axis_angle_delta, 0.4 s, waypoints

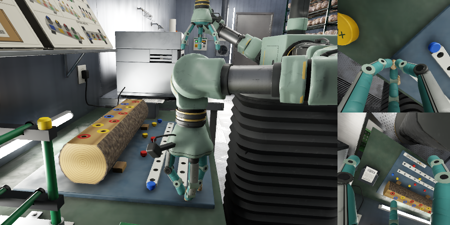R 362 -123 338, 0 0 -100, 0 100 0, 142, tips 0 -82 147, 71 41 147, -71 41 147. L 390 499 38, 0 0 -100, 96 -27 0, 9, tips 0 12 148, 10 -6 148, -12 -7 148. Base. Camera 392 957 331, 9 -96 -26, -100 -10 2

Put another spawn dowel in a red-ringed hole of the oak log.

right position: 0.0 0.0 0.0; rotation: 0.66 -0.75 -0.03 0.1
left position: 0.0 -0.1 0.6; rotation: 0.53 0.82 -0.21 0.3; gripper: 0.0; thumb: 0.0 -0.5 -0.4; index: -0.8 0.4 -0.6; middle: 0.7 0.5 -0.5
base: -0.1 0.0 0.0
